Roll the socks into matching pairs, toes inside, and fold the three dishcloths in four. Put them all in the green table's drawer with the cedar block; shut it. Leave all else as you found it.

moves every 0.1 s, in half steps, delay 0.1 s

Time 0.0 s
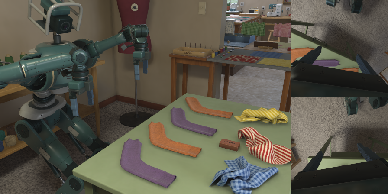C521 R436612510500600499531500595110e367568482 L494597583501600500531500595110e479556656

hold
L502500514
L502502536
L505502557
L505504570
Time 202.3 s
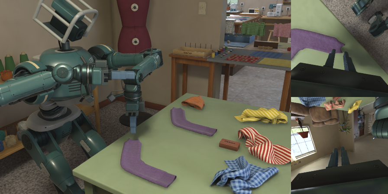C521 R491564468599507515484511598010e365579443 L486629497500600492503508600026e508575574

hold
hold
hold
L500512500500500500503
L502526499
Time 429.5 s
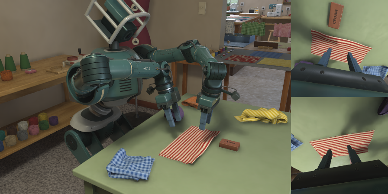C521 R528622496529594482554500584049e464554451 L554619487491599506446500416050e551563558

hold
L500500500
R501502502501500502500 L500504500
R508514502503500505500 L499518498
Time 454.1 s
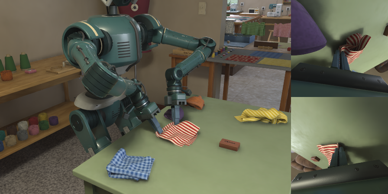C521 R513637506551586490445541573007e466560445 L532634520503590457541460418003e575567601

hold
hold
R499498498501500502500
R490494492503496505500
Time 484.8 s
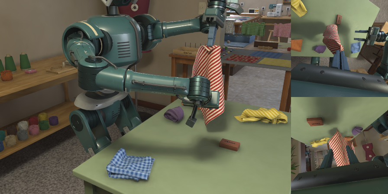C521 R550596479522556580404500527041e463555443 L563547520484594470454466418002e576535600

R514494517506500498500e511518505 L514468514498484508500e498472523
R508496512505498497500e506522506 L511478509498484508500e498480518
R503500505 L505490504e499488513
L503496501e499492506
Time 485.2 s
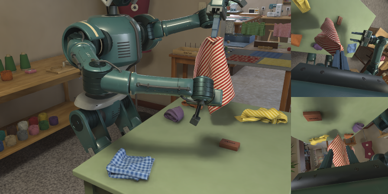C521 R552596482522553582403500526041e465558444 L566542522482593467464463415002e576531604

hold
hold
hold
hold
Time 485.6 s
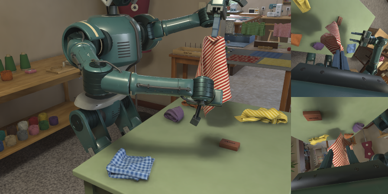C521 R552596482522553582403501526041e465558444 L566542522482593467464463415002e576531604

hold
hold
hold
hold
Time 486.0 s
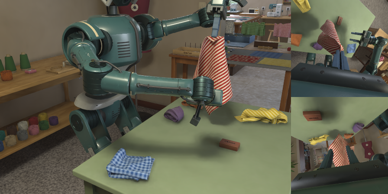C521 R552596482522553582403501526041e465558444 L566542522482593467464463415002e576531604

hold
hold
hold
hold
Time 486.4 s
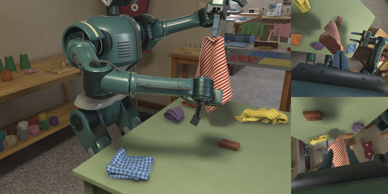C521 R552596482522553582403501526041e465558444 L566542522482593467464463415002e576531604

hold
hold
hold
hold
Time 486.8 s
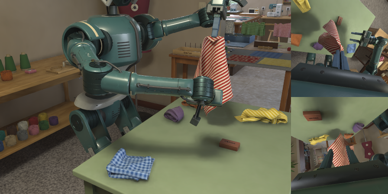C521 R552596482522553582403501526041e465558444 L566542522482593467464463415002e576531604

hold
hold
hold
hold
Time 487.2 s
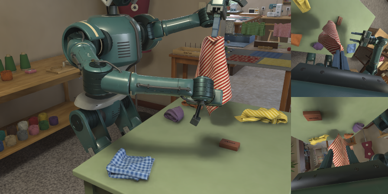C521 R552596482522553582403501526041e465558444 L566542522482593467464463415002e576531604

hold
hold
hold
hold
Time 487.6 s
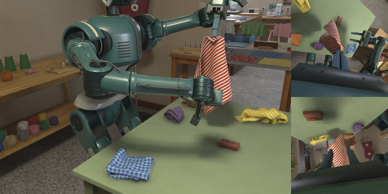C521 R552596482522553582403501526041e465558444 L566542522482593467464463415002e576531604

hold
hold
hold
hold
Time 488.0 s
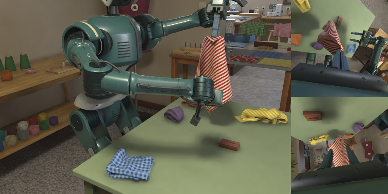C521 R552596482522553582403501526041e465558444 L566542522482593467464463415002e576531604

hold
hold
hold
hold
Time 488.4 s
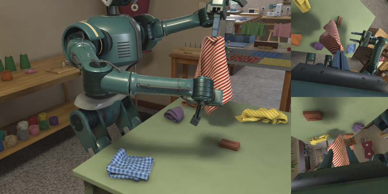C521 R552596482522553582403501526041e465558444 L566542522482593467464463415002e576531604

hold
hold
hold
hold
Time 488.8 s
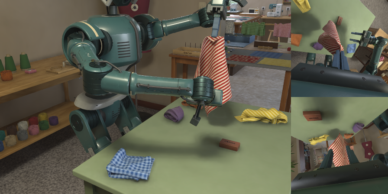C521 R552596482522553582403501526041e465558444 L566542522482593467464463415002e576531604

hold
hold
hold
hold
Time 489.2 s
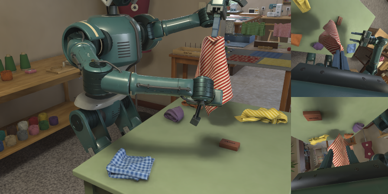C521 R552596482522553582403501526041e465558444 L566542522482593467464463415002e576531604

hold
hold
hold
hold
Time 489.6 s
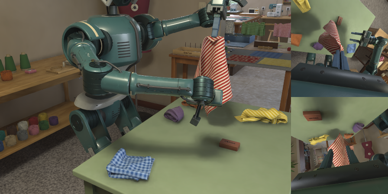C521 R552596482522553582403501526041e465558444 L566542522482593467464463415002e576531604

hold
hold
hold
hold
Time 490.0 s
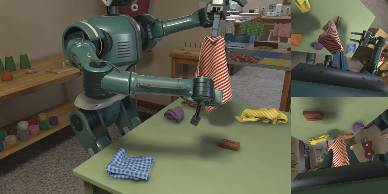C521 R552596482522553582403501526041e465558444 L566542522482593467464463415002e576531604

hold
hold
hold
hold
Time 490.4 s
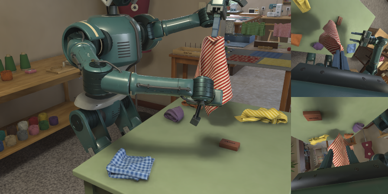C521 R552596482522553582403501526041e465558444 L566542522482593467464463415002e576531604

hold
hold
hold
hold
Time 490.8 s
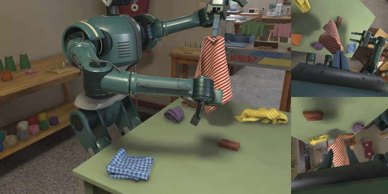C521 R552596482522553582403501526041e465558444 L566542522482593467464463415002e576531604

hold
hold
hold
hold
hold
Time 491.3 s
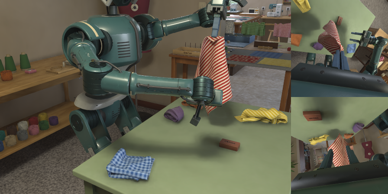C521 R552596482522553582403501526041e465558444 L566542522482593467464463415002e576531604

R498496516503498501500
R494494530507496500503
R493492543509496499500
R492490546506496498500
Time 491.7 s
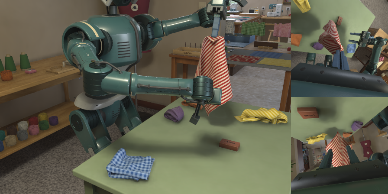C521 R551595487521550584403500524044e464559444 L566542522482593467464463415002e576531604

R491490549506496498500
R490492547506494498500
R493494536508494497500
R495494525508496497500
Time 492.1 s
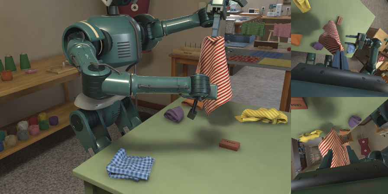C521 R549593496518546587402500520044e464561445 L566542522482593467464463415002e576531604

R497496514504498499500
hold
hold
hold
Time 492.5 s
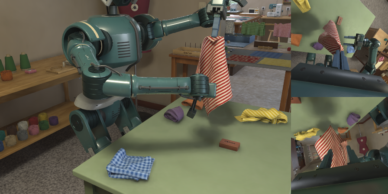C521 R549592498518544588402500520044e464562445 L566542522482593467464463415002e576531604

hold
hold
hold
hold
R509502521503492501500
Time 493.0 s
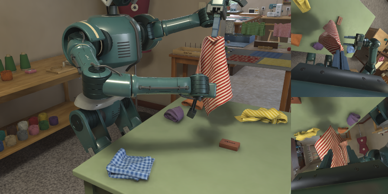C521 R549592498518544588402500520044e464562445 L566542522482593467464463415002e576531604

R516504539504482499500e547520524
R520506552504478499500e555530533
R519506550504480499500
R513508542502488499500
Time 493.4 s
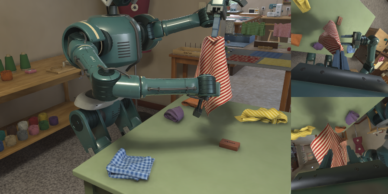C521 R552593506507541591400500508044e474566451 L566542522482593467464463415002e576530604

R507510536
R503512529500500500500
R500514526
R499510520
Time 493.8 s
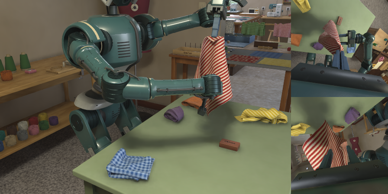C521 R553595513504541591400500504044e477568453 L566542522483593467464463415002e576531604

R498508516
hold
hold
hold
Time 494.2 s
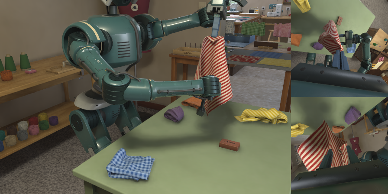C521 R553597516504541591400500504044e477569453 L566542522482593467464463415002e576531604

hold
hold
hold
hold
hold
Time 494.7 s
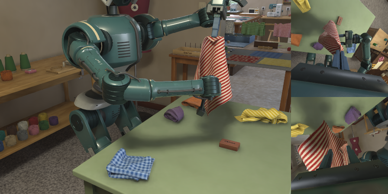C521 R553597516504541591400500504044e477569453 L566542522482593467464463415002e576531604

hold
hold
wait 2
R501500509500500500492
R500502514500500500460
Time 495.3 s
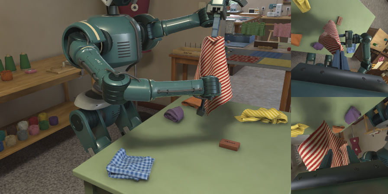C521 R553597516504541591400500504043e477569453 L566542522482593467464463415002e576531604

R499502513500500500461
hold
hold
hold
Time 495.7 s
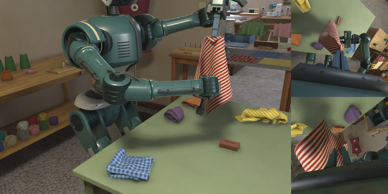C521 R553597518504541591400500504007e477569453 L566542522482593467464463415002e576531604

hold
hold
hold
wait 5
R497500495494504502500 L499500503499490503500
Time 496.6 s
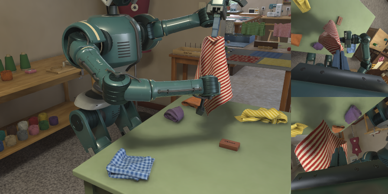C521 R553597518504541591400500504002e477569453 L566542522482593467464463415002e576531604

R492500488485508503500 L502500506500482507500
R488498482481510503500 L501500509501480509500
R486494478479510504500e477458477 L502500511501480509500
R483490475479510504500e476458478 L503500512501478509500
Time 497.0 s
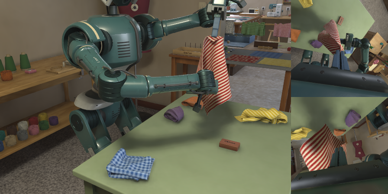C521 R551597515509552585401499511002e473564449 L566542524482592465478461411002e576531607

R482486473478510503500e474458479 L504500514499478510500
R481482472478512503500 L503500515499478510500
R481480472476512504500 L503500515502476511500
R480476470476512504500 L503498515502476511500
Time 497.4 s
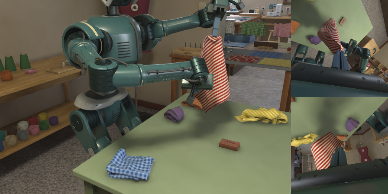C521 R547593509514566574402499519002e467555445 L567542527481591462496461408002e576532611

R480472470477512505500 L504500517501476512500
R479466468477512505500 L505502518499476510500
R478466471476512504500 L505504518499476510500
R480466473476512504500 L503508519501474512500
